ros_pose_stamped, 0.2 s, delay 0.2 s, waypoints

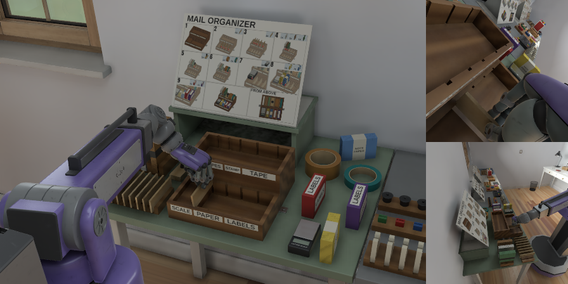R 587 -17 872, -5 -7 -100, 14 -99 6, 3, tips 16 39 122, 23 59 122, 7 56 123, -8 30 66, -17 31 58. Base. Camera -531 -626 1822, 75 38 -54, 41 -91 -7
pose: {position: {x: 0.5871, y: -0.0166, z: 0.8719}, orientation: {x: 0.997, y: 0.071, z: -0.026, w: 0.033}}
gripper: {position: 0.0027}
thumb: {thumb_x: 0.0159, thumb_y: 0.0394, thumb_z: 0.1216}
index: {index_x: 0.0229, index_y: 0.0587, index_z: 0.1221}
middle: {middle_x: 0.0067, middle_y: 0.0556, middle_z: 0.1232}
ring: {ring_x: -0.0083, ring_y: 0.0295, ring_z: 0.0657}
little: {little_x: -0.0171, little_y: 0.0313, little_z: 0.0579}
base: {forward: 0.0000, left: 0.0000, turn_left: 0.000}

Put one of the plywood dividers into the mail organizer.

pose: {position: {x: 0.5868, y: -0.0206, z: 0.8514}, orientation: {x: 0.997, y: 0.072, z: -0.022, w: -0.011}}
gripper: {position: 0.0000}
thumb: {thumb_x: 0.0167, thumb_y: 0.0454, thumb_z: 0.1194}
index: {index_x: 0.0223, index_y: 0.0569, index_z: 0.1213}
middle: {middle_x: 0.0058, middle_y: 0.0518, middle_z: 0.1219}
ring: {ring_x: -0.0088, ring_y: 0.0299, ring_z: 0.0641}
little: {little_x: -0.0160, little_y: 0.0307, little_z: 0.0591}
base: {forward: 0.0007, left: 0.0004, turn_left: -0.001}
